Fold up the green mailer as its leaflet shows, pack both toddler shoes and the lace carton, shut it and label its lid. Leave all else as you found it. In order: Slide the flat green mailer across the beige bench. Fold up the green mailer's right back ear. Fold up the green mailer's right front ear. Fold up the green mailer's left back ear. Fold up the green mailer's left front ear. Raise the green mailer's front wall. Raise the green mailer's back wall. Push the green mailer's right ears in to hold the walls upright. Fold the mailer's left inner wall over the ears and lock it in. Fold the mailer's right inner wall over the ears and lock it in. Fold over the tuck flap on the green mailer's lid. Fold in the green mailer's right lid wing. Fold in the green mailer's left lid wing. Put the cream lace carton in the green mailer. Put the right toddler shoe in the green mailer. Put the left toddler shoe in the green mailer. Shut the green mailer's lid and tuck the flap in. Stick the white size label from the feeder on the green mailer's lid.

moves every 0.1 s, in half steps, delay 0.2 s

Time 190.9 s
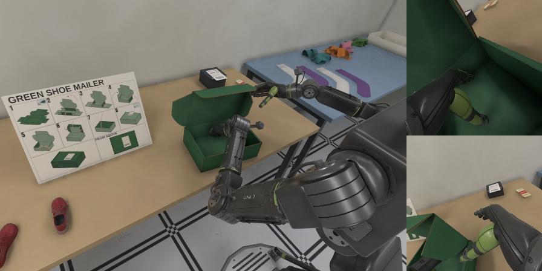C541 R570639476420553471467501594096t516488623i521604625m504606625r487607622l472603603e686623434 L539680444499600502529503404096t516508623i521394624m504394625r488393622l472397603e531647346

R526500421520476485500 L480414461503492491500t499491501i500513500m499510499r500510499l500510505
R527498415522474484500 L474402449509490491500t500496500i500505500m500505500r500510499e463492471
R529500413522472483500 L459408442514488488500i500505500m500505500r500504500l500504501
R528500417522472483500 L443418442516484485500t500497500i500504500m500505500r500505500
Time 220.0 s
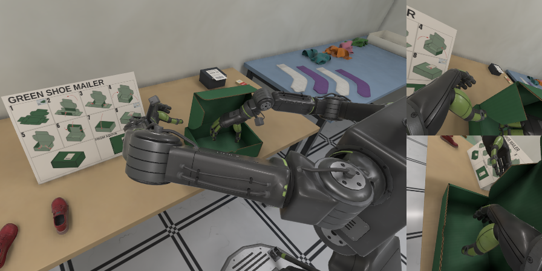C541 R540661433501600500400501507075t516504625i521591626m504595626r487594622l472595607e639621442 L482637432574542553559499419069t516496624i521412625m504413625r488413622l472410609e485582325

R607474484500516500500i500504500
R612484505500516500500
R611492523498516500500
R609498536498516498500
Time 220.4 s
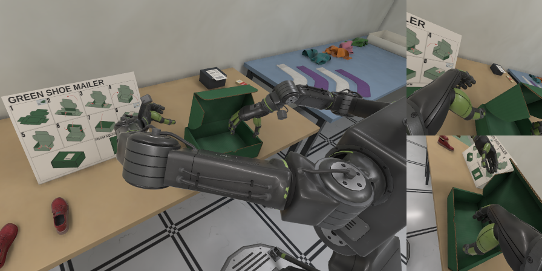C541 R558650429501600501401501517075t515504625i521592626m504594626r487594622l472595607e653618445 L478635429573544552558500419066t515494625i521412625m504413625r488412622l472410609e484581323

R606500544502512498500
R601500549504508499500
R596500558508502501500
R591498567512496500500
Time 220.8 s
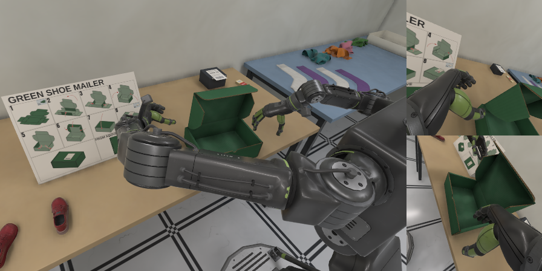C541 R581649436501600501404501527078t514501625i521593626m504594626r487594622l472595607e678613443 L478635429573544552558500419066t515494625i521412625m504413625r488412622l472410609e484582323

R584498572516490498500
R579500577518486497500
R575500580520484499500
R575500581520482499500
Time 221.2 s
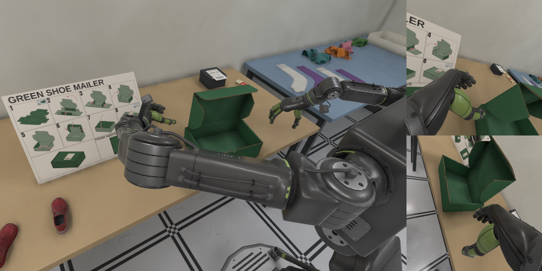C541 R600649451501600509403499525078t514501625i521593626m504594626r487594622l472595607e700601436 L479635429573544552558500419066t515494625i521412625m504413625r488412622l472410609e484582323

R577504581520482499500
R575506580520482499500
R575510580520484499500
R575512580520484499500
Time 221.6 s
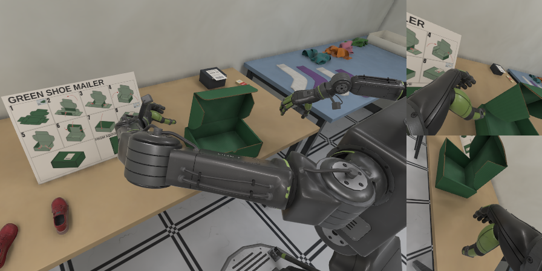C541 R617649469500597524401497512078t514501625i521593626m504594626r487594622l472595607e710591429 L479635429573544552558500419066t515494625i521412625m504413625r488412622l472410609e484582323

R575514580520484499500
R575516580520484499500
R575518580518484497500
R573522578518484497500
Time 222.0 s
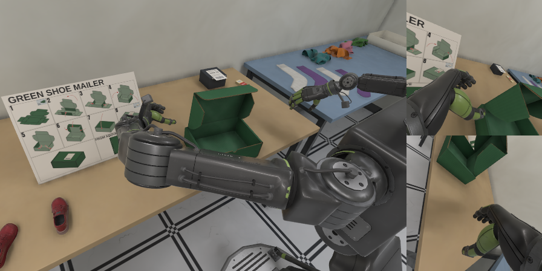C541 R633652487496593537400496500078t514501625i521593626m504594626r487594622l472595607e714587425 L479635429573544552558500419066t515494625i521412625m504413625r488412622l472410609e484582323

R573522578518484499500
R572522576518486499500
R565520569516488498500e475534520
R553516557514488498500e471532523
